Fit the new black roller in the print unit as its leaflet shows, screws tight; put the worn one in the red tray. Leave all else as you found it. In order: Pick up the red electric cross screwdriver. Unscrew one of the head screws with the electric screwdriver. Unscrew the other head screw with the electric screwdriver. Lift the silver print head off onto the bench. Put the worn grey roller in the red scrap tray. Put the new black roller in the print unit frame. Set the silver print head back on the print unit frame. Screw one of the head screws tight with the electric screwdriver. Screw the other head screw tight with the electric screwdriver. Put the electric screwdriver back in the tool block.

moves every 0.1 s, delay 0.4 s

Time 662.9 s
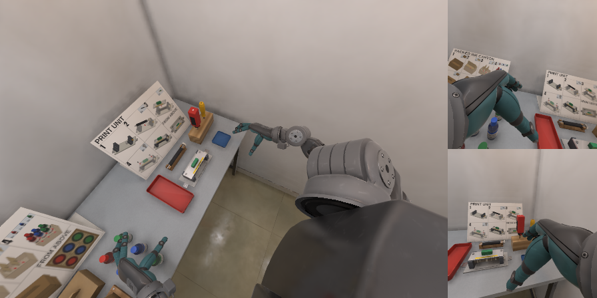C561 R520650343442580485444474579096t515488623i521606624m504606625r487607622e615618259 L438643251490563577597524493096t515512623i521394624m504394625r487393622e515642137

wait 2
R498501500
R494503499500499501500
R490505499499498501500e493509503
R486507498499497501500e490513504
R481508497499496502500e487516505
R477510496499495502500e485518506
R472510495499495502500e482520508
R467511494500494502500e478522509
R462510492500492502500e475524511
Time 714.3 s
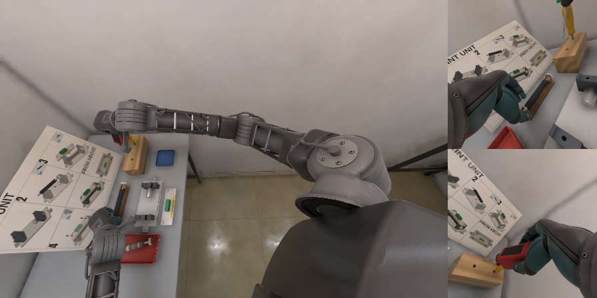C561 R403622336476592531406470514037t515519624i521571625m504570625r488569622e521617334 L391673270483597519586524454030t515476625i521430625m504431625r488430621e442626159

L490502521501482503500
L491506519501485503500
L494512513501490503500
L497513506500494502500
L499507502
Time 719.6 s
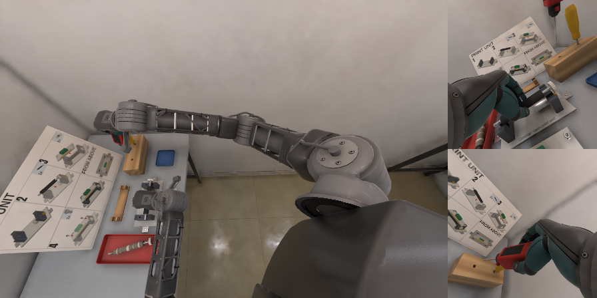C561 R401621333476592531406470514037t515519624i521571625m504570625r487569622e519616331 L416675284470595511595531498015t515468624i521437625m504438625r487440622e459635187

L500512500t498488496i500506498
Rr501495499 L500509501t498489497m500503499
Li500505499r500502499
L500501500
hold
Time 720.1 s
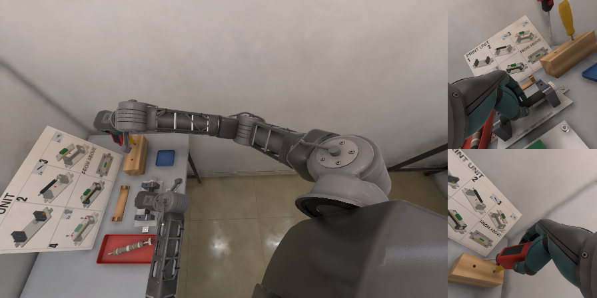C561 R403622336476592531406470514037t515519624i521571625m504570625r487569622e521617334 L418680287470595511595530494015t515468625i521437625m504438625r488440622e461637188

hold
Lt498491497
Li500505498m500503499
Lt498492498i500504499
hold
Lt499496499i500502500m500501500r500501500
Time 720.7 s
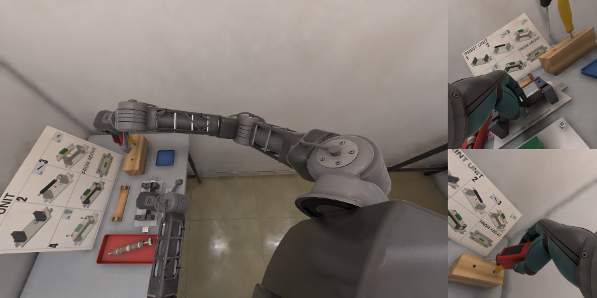C561 R403622336476592531406470514037t515519624i521571625m504570625r488568622e521617334 L418683287470595511595530494015t515468624i521437625m504438625r488440622e462637189

Lt500500499i500501500m501500500r500500501
Lt500502500i500498500m500498500r500498500
Lt500504500i500496500m500496500r500496500
Lt500507500i500493500m500492500r500493500
Lm500494500r500492500
Li500498500
Lt500501500
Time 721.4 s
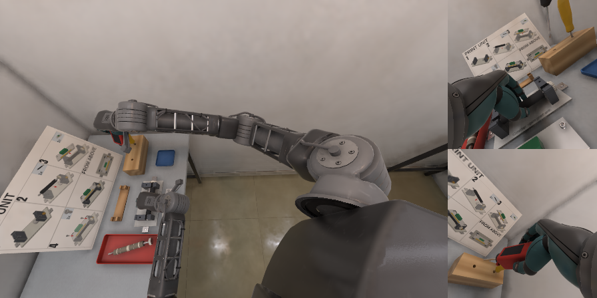C561 R403622336476592531406470514037t515519624i521571625m504570625r488568622e521617333 L418683287470595511595530494018t515469624i521436626m504437626r487439622e462637189

L499493501
L500481501
L507475498501500497500
L521478495503500491500e500503491
L532488491504500486500m500501500e505506488
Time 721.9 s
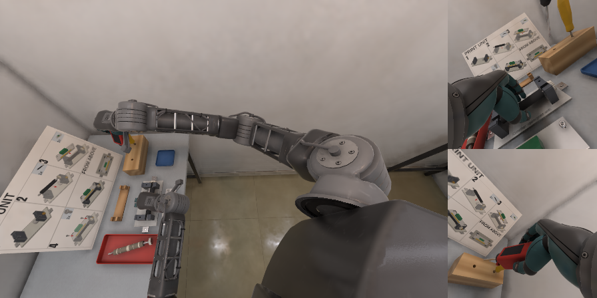C561 R403622336476592531406470514037t515519624i521571625m504570625r488568622e521617334 L419683287470595511595530494031t515476624i521430626m504430626r487430622e462637189

L536497491504499483500e510509488
L531506492503499485500
L521513495502500490500
L511513497501500495500
hold
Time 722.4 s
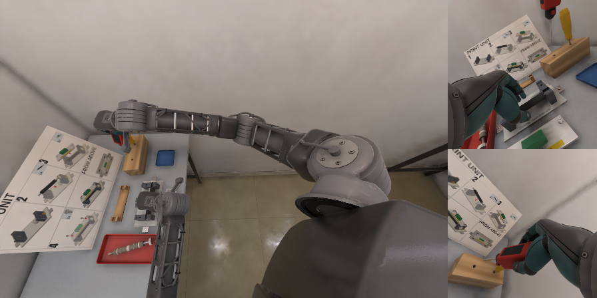C561 R403622336476592531406470514037t515519624i521571625m504570625r488568622e521617334 L426674285481597515598520495030t515476624i521430626m504430626r487430622e462638185

hold
L500500501
hold
hold
hold
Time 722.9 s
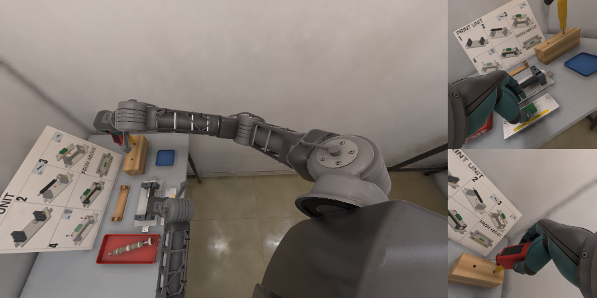C561 R401621333476592531406470514037t515519624i521571625m504570625r488568622e519616332 L435677281496598518600505496030t515476624i521430626m504431626r487430622e465640180

L499507501500501499500
L498515501
L498518500
L500516500
L500510500
L500504500
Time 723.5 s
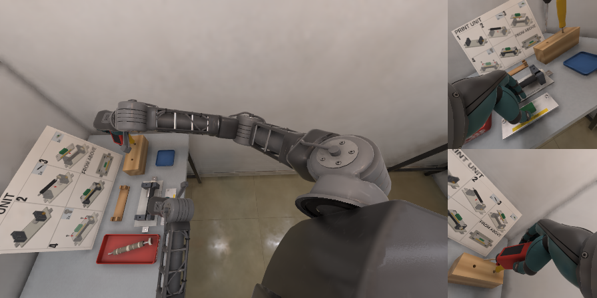C561 R403622336476592531406470514037t515519624i521571625m504570625r488568622e521617334 L437680283497598518600504495030t515476624i521430626m504431626r487430622e467641182

Rr500494498
hold
Lt500494500i500507500m500506500r500507500
Lt500489500i500511500r500511500
Li500507500m500506500r500506500
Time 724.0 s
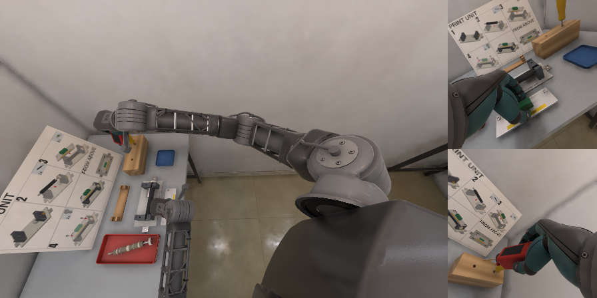C561 R401621333476592531406470514037t515519624i521571625m504570625r488568622e519616331 L434685281497598518600504495030t515476624i521430626m504431626r487430622e466641179

Lt500496500i500506500m500506500r500505500
Lt500496499i500505499m500502499r500506500
Lt501486495i499511496m500504498
L500498500t502478491i499514494m500505497
L500489500t502481492i499511495m500504498r501504498
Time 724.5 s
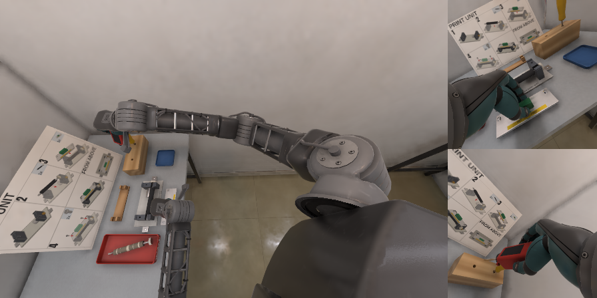C561 R403622336476592531406470514037t515519624i521571625m504570625r488568622e521617334 L437686283497598518600504495015t515468625i521438626m504437626r487439622e468642181

L499477501t502481494i500513496m500504499r501505498
L497465501t501481493e491494503
L494460502t501478492i499515495m501505498e488493505
L480466504500500503500t501480493i499514495m501504498r500503499e486491507
L466478507500500506500t500482494i499512496m500503499e484490509
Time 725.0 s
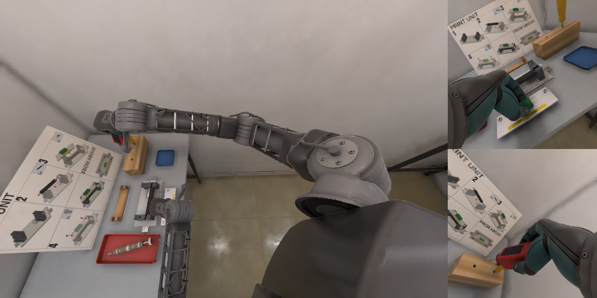C561 R401621333476592531406470514037t515519624i521571625m504570625r488568622e519616331 L434682281497598518600504495011t516466624i521440625m504441624r488443622e466641179

L457489509500500507500t500484495i499511496m500502499e483488509
L458497509500499507500t500485495e486490508
L469505507500499505500t500486496i499509497
L482510504500500503500t500487496m500501500
R500499500 L493508502
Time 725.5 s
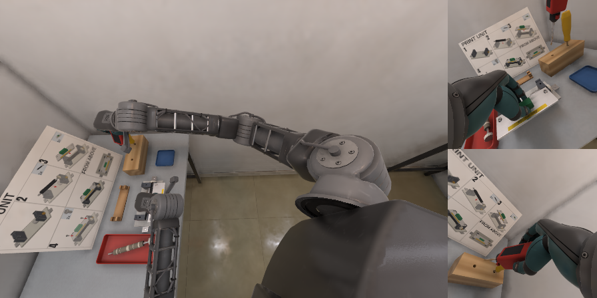C561 R401621333476592531406470514037t515519624i521571625m504570625r488568622e519616331 L424667283492598518599509495011t516467624i521440626m504441625r487444622e460637182

L498503500t500488496i500508497r500502499
hold
hold
hold
Lt500486496
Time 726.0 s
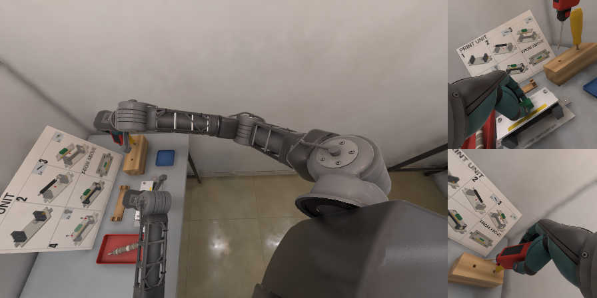C561 R400621333476592531406470514037t515519624i521571625m504570625r488568622e519616331 L413669285486597518599515496011t516467624i521440626m504441625r487444622e456634185

Li500509497
Lt500485495m500502499
hold
Lt499486496
L499500500500500501500
L498502501499501502500
L497506501499502502500
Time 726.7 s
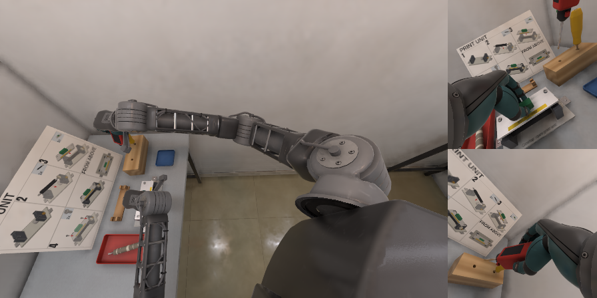C561 R400621333476592531406470514037t515519624i521571625m504570625r488568622e519616331 L413669285486597518599515496011t516467624i521440626m504441625r487443622e456634184

L498507501
L499506500t500488496i499508498m500501499
L502503500
Li499507498
L500501501500500496500m500501500
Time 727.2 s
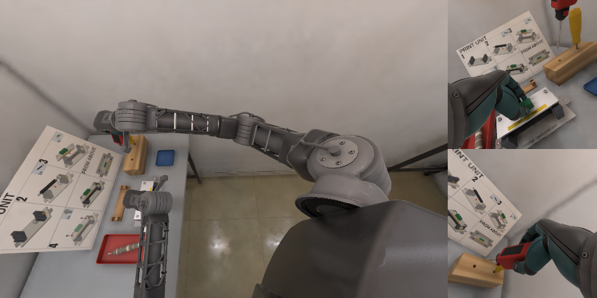C561 R400621333476592531406470514037t515519624i521571625m504570625r488568622e519616331 L412670285484597517598517494011t515467625i522440626m504441625r487443622e456634184

L498502500500500492500i500508497
L497501500500500493500
hold
hold
Lt499487496m500502499
